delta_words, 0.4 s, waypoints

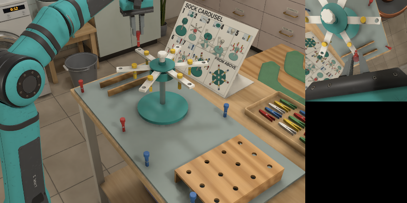R -68 508 1094, 0 100 0, -95 0 -33, 17. Camera 807, -2 61 79, 100 3 0

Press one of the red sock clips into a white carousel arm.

R right 144 down 5 away 36 tipaway 0 close 17
